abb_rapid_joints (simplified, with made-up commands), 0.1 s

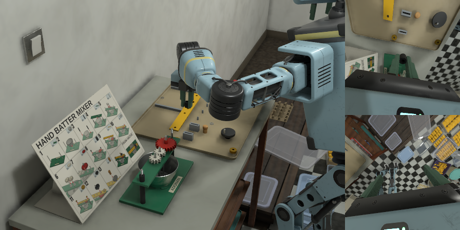R joints 11 126 26 117 126 -83 37, 383 -347 346, 0 0 -100, 0 -100 0, 110. L joints 101 93 -73 119 -87 94 -39, 351 482 199, 0 1 -100, -90 -43 0, 17. Torso joints 442. Base. Camera -730 1453 1067, 65 -54 -53, -64 -77 1
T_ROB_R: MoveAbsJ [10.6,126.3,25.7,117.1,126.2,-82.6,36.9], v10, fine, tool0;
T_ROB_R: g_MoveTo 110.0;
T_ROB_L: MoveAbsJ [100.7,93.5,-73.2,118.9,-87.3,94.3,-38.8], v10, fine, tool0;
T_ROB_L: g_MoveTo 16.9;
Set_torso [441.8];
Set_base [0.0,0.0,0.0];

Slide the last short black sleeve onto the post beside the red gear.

T_ROB_R: MoveAbsJ [10.5,126.4,25.7,117.1,126.2,-82.6,36.9], v10, fine, tool0;
T_ROB_L: MoveAbsJ [107.4,99.3,-77.2,113.8,-86.5,96.9,-48.3], v400, fine, tool0;
T_ROB_L: g_MoveTo 9.5;
Set_base [0.1,0.0,0.0];
